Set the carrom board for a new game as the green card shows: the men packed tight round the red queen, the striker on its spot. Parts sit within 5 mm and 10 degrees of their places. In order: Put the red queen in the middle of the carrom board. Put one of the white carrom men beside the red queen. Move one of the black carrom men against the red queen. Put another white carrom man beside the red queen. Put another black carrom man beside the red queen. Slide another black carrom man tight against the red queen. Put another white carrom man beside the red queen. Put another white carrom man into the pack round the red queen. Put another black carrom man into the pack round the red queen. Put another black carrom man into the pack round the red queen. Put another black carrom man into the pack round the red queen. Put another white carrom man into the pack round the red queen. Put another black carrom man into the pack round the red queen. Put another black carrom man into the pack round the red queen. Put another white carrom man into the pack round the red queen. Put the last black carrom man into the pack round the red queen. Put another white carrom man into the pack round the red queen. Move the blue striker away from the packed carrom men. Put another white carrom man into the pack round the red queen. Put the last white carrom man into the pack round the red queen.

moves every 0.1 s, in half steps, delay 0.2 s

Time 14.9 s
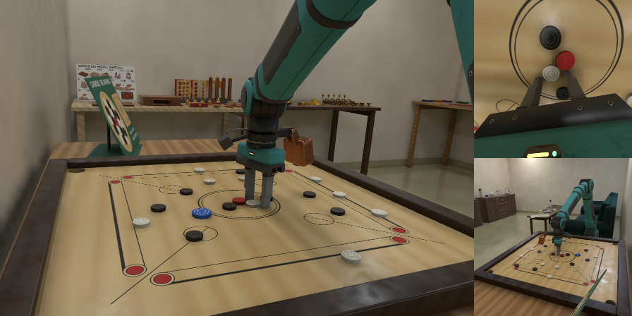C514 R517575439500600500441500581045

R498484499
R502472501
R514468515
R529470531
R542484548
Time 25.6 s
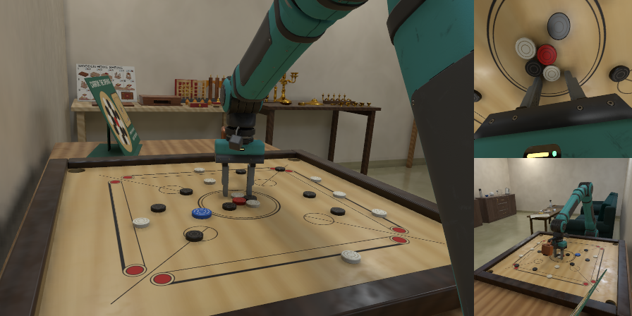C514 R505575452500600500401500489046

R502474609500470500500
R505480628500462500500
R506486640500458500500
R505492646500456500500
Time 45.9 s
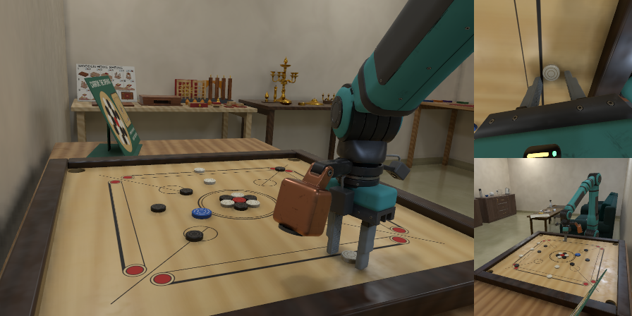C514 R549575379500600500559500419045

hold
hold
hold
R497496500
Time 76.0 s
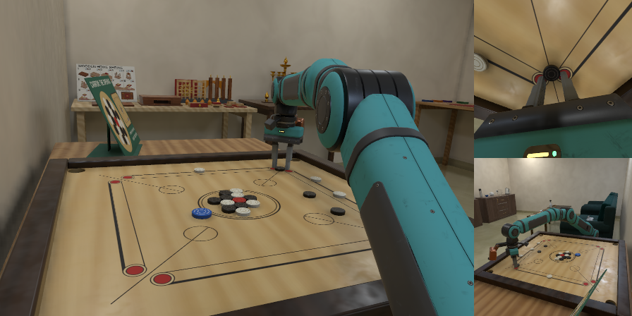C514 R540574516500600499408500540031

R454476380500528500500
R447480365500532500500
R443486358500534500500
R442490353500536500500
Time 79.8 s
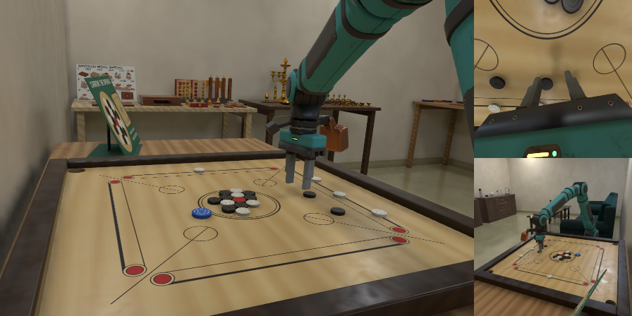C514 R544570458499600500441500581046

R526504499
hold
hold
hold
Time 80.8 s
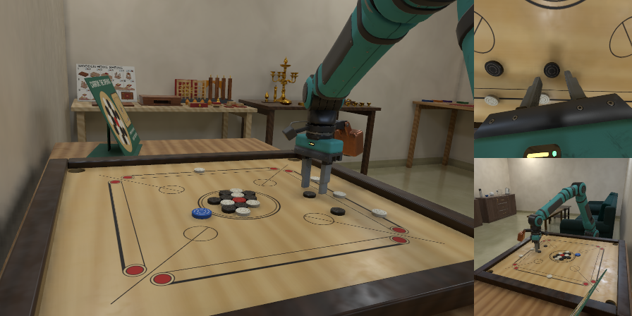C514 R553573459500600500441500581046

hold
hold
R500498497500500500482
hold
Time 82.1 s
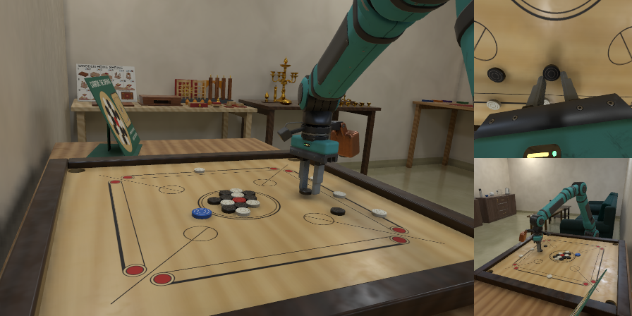C514 R548572457500600499441500581030

R392504441
R412510451
R439512465
R464508478
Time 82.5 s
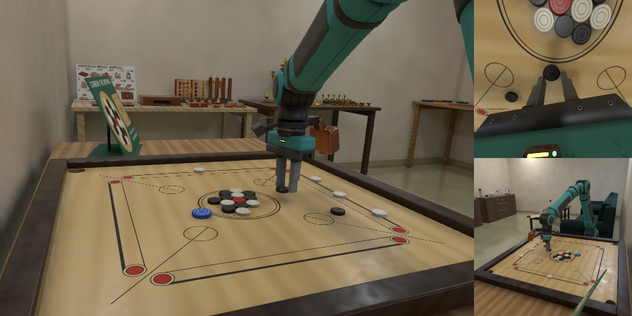C514 R532570448500600500441500581030

R481504489
R492500494
hold
hold
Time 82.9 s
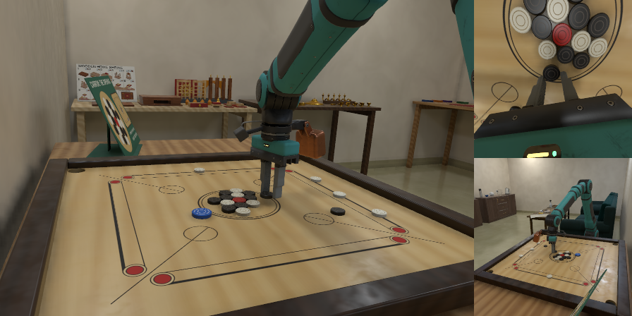C514 R524572444500600500441500581030

hold
R501510498
R500518497
R497522498
R492516497
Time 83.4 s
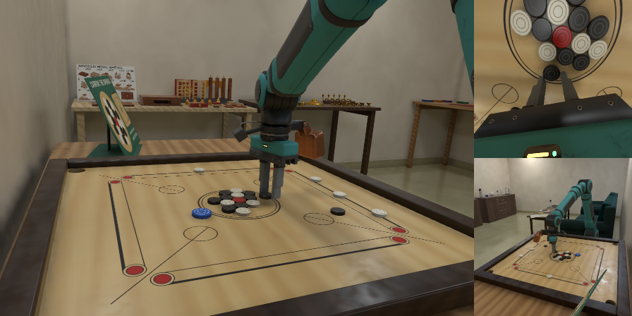C514 R524572444500600500441500581030

R492508497
R494502498501498498515
R497498498
hold
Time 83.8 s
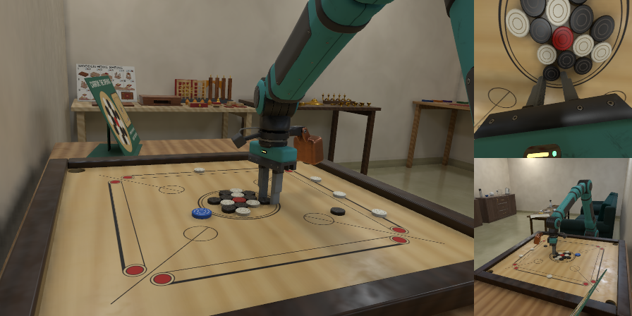C514 R523575444500600499441500581030

R500498497500500500500
R501494498
R509484504
R522470514
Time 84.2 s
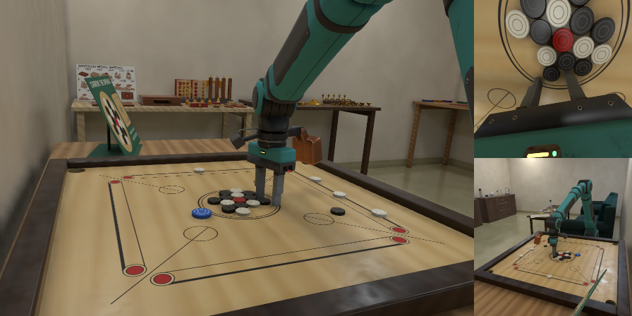C514 R523575444500600500440500580045

R548466523
R573468529
R601474535
R617478540
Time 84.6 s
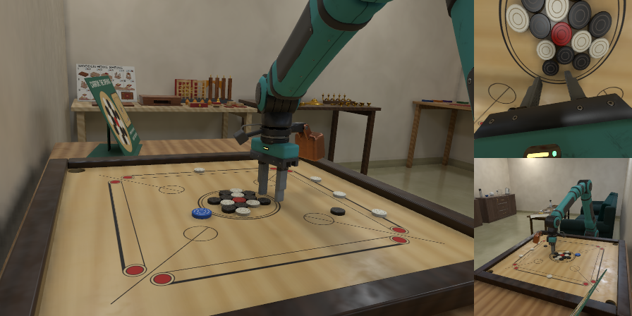C514 R526572445500600500440500580045

R631486542
R634492544
R634500544
R631506542
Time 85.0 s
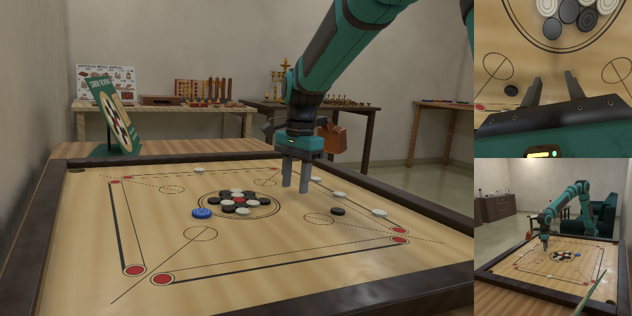C514 R542569451500600499441500580045

R619508538
R602510533
R575510523
R548506516
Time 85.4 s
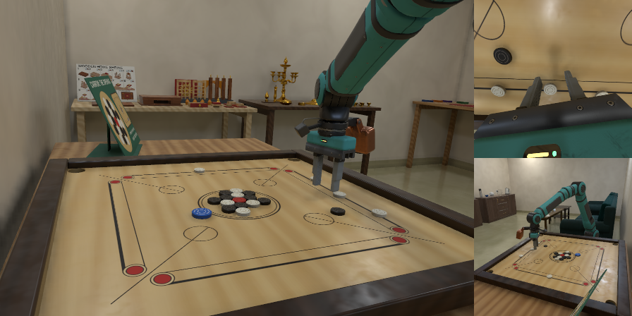C514 R561570458500600499441500580045

hold
R510500503
hold
hold
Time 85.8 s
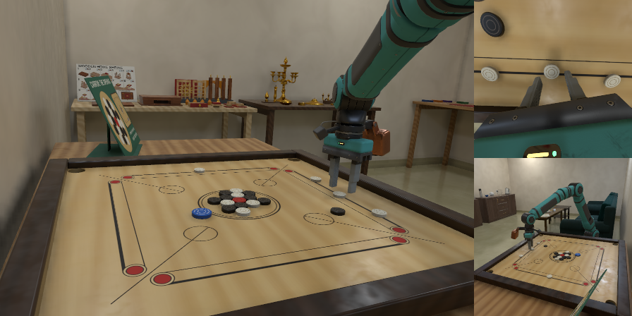C514 R571572461500600499441500580045

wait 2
R500508497
R500516497
R500520497
R500514497
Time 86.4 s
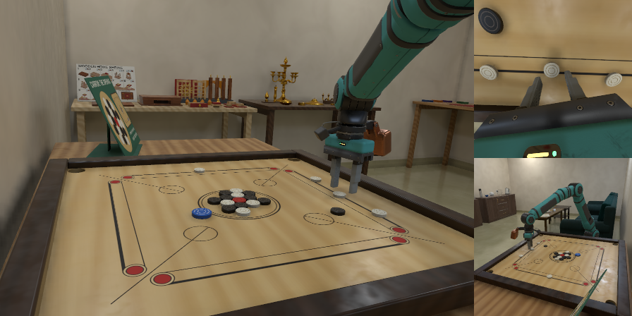C514 R572572461500600500441500580045

R498506499
hold
R498498499
R498498499502500501482
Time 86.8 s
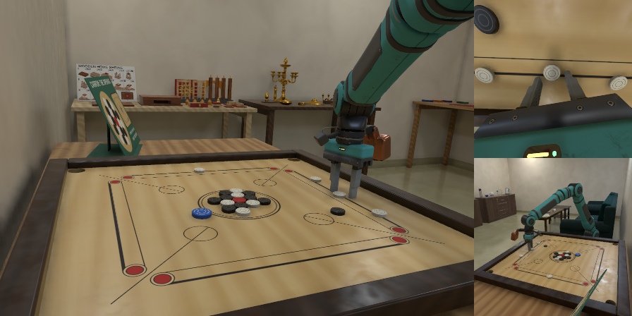C514 R572575461500600499441501580045

hold
hold
hold
R492490497
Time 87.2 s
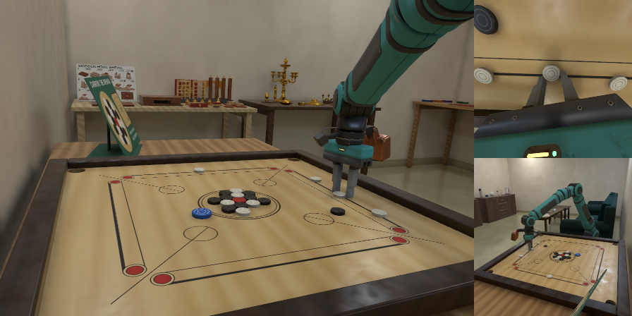C514 R571575461500600500441500580030

R480478493
R460468490
R433464486
R409470482
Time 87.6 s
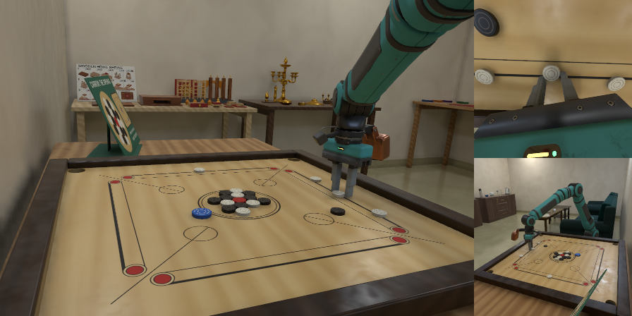C514 R570574461499600500441500580030

R389476478
R375482475
R369488472
R366494473
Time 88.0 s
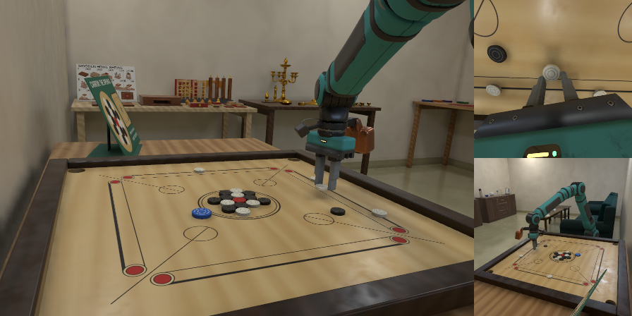C514 R557570459500600500441500580030

R367502474
R376508476
R389510478
R413510480
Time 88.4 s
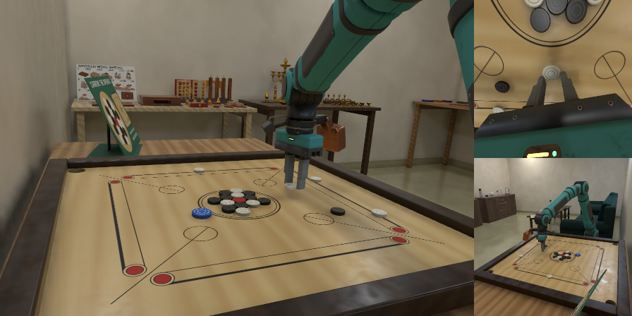C514 R538569455500600500441500580030

R438508486
R464504491
R481502496
hold
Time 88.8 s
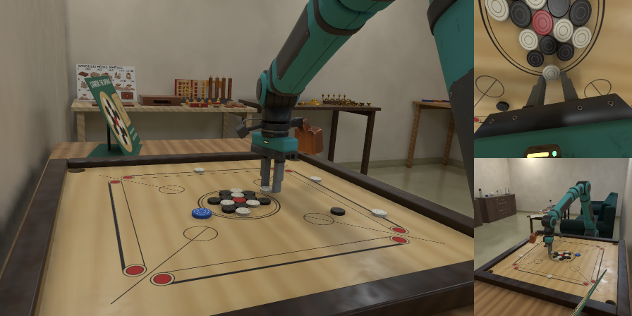C514 R524571452500600500441500580030

hold
hold
hold
R501508498
R501518498
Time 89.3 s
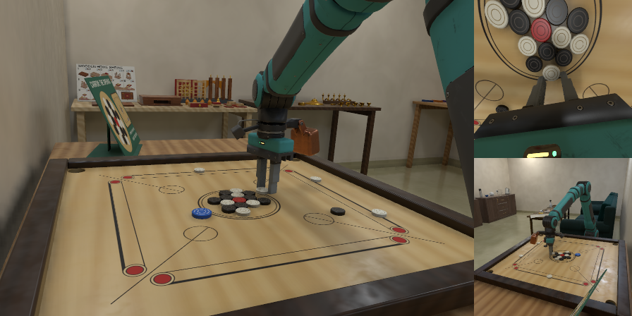C514 R523572452500600500441500580030

R498522496500502500500
R495516494
hold
R495502494500500500515
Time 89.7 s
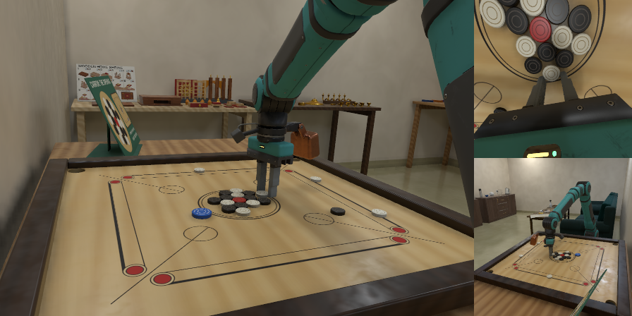C514 R523574452500600500441500581030

hold
hold
hold
R500496500
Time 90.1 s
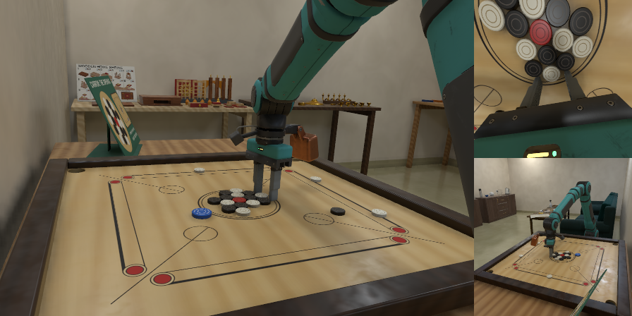C514 R522575452500600500441500581045

R503484502
R512470504
R533466492500508500500
R554468477500518500500
R579474459500530500500
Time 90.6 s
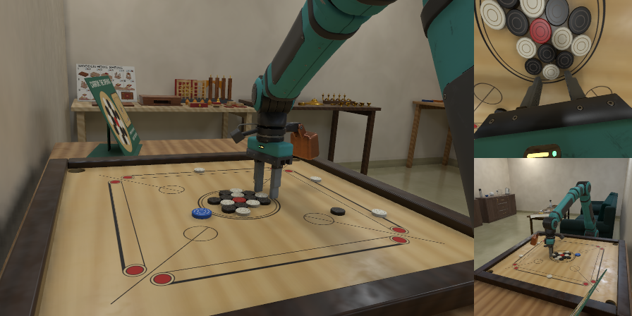C514 R523573452499600500441500581045

R598478446501538498500
R612484438501542498500
R619490436501544498500
R618498435500544500500
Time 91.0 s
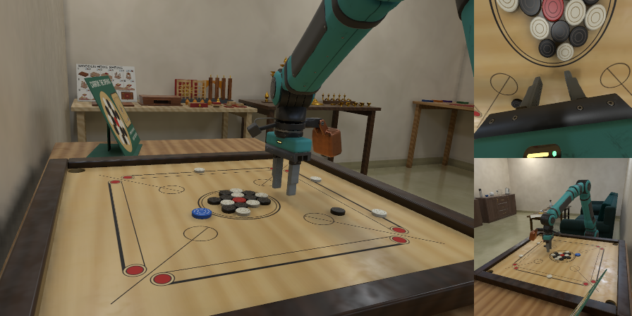C514 R534570447499600500454500589045

R615504438500544500500
R605508442498540499500
R590510449499534498500
R566510462498524498500
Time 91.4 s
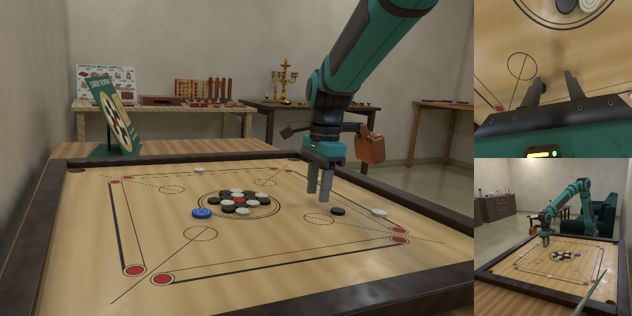C514 R552570437499600500475499597045

R543508475500516498500
hold
hold
R503498494500502500500
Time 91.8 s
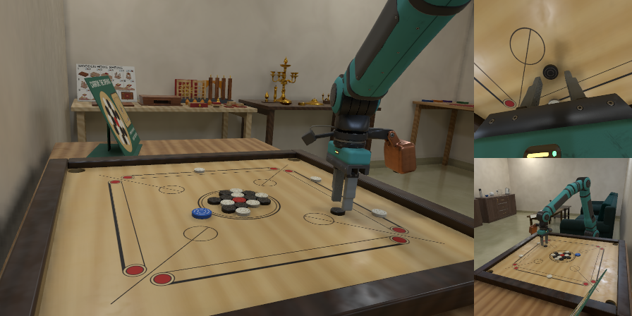C514 R562571432500600500488500599045

hold
hold
hold
R498508500
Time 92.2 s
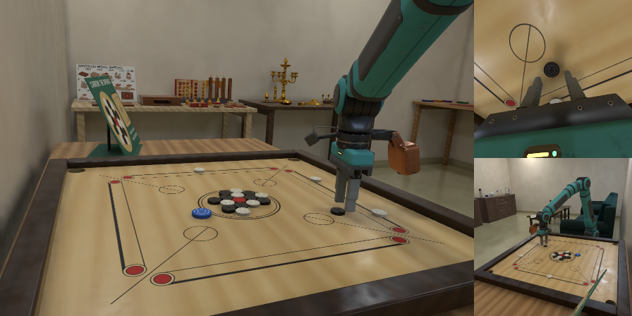C514 R563572431500600500489500599045

R496518500500498500500
R496520500
R498516498
hold
hold
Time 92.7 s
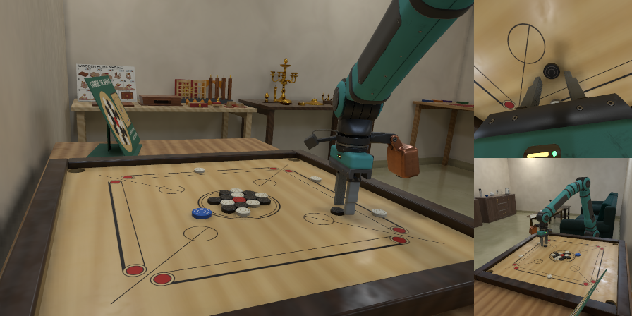C514 R563574432500600500489500599045

hold
R498498498500500500483
hold
hold
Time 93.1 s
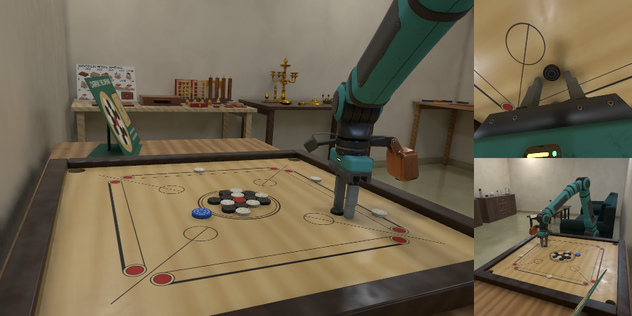C514 R563575431500600500489500599045

hold
R498494500
R486484498500500500497
R470472497500502500500
R440464493500514500500
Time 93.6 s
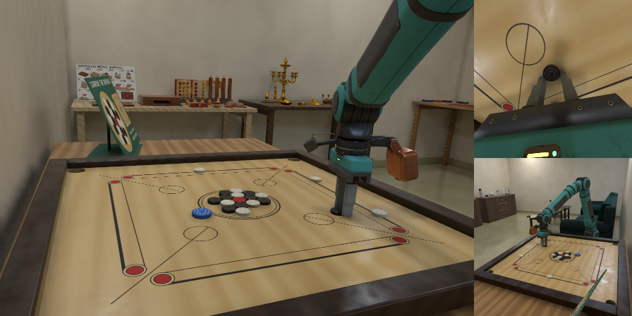C514 R563575431500600500489500599030

R413464490500526500500
R383472486500540500500
R363480485500548500500
R352490484500552500500
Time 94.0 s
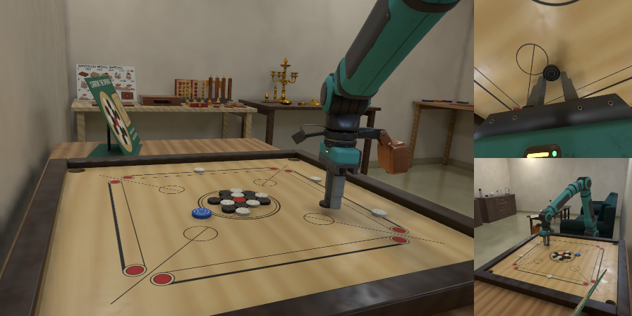C514 R554571431500600500496500600030

R351498484500554500500
R363506485500550500500
R381512486500542500500
R413512490501532502500
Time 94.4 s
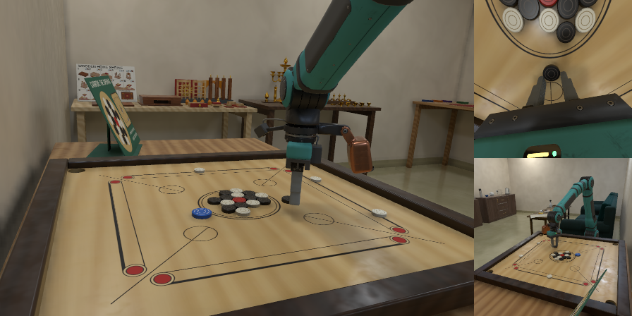C514 R533569429500600500523500597030

R443510494501520502500
R468506495
hold
hold
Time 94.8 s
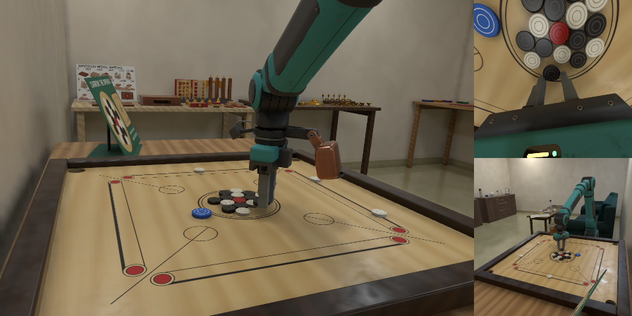C514 R520571428500600500539500592030

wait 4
R502498499
hold
hold
R502508499500502500500
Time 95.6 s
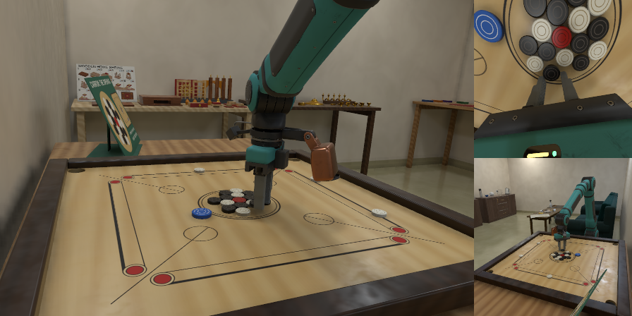C514 R518572427500600500540500592030

R502518499
R498520501
R495516502500502500500
hold
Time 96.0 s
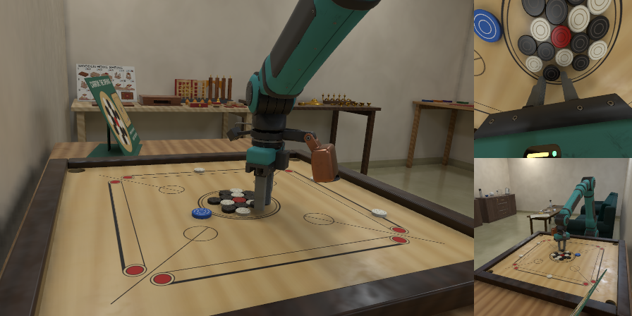C514 R519573427500600500540500592030

R496502500500500500515
hold
hold
hold
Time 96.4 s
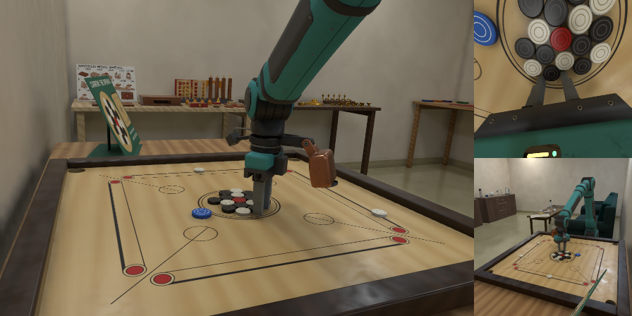C514 R518575428500600500541500591043

R501496497
R510484493
R525472491
R553466492
R583468496
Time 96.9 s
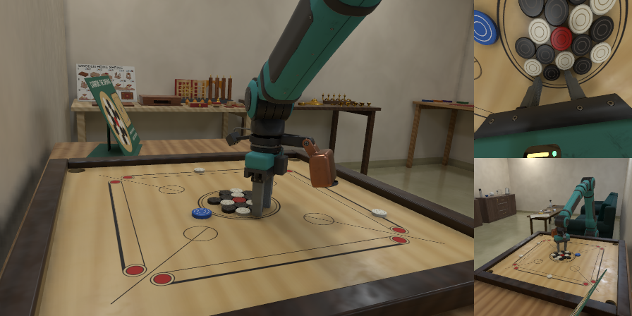C514 R519575428500600500540500591045

R615476502
R638480505
R651484505
R657488505
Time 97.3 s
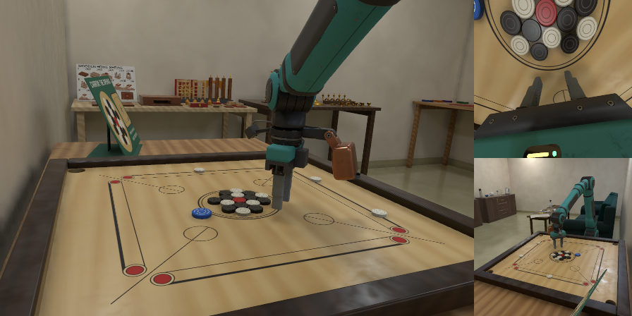C514 R531570427499600500540500591045

R660494506
R660498506
R658504507
R653508505
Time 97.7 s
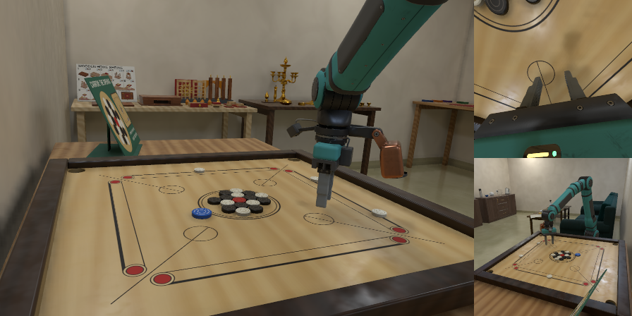C514 R554569429499600500540501591045

R638510505
R617510503
R586508502
R557506501
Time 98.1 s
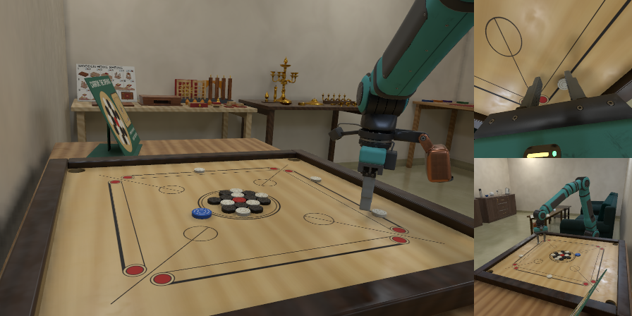C514 R576570430499600500540501591045

hold
R513500499
hold
hold
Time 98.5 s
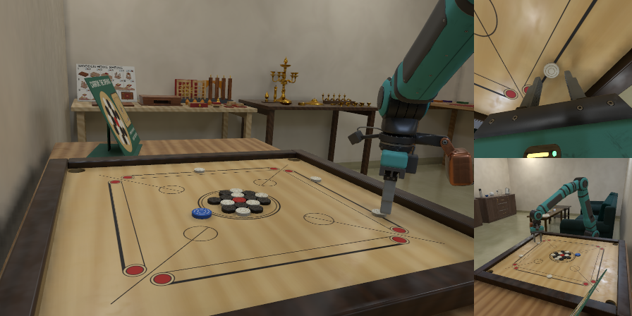C514 R586572430499600500540500591045

hold
R498508496
R497516497
R497520497
R497514497
hold
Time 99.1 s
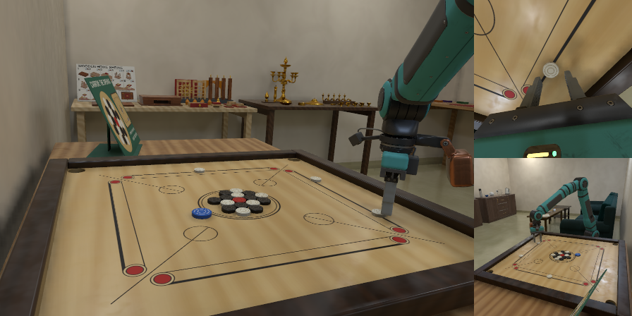C514 R586573430500600500540500591045

R499502498
hold
R499498498500500500482
hold
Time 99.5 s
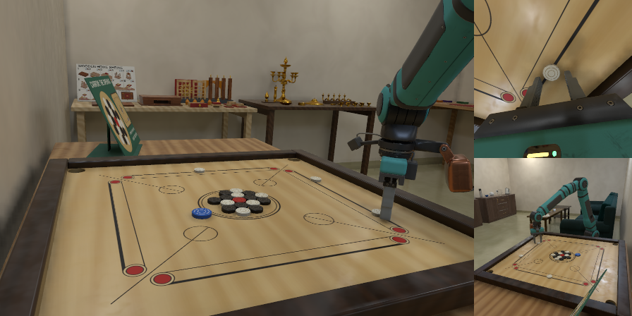C514 R586575430500600500540500591045

hold
hold
R493490499
R480478500
R459468501
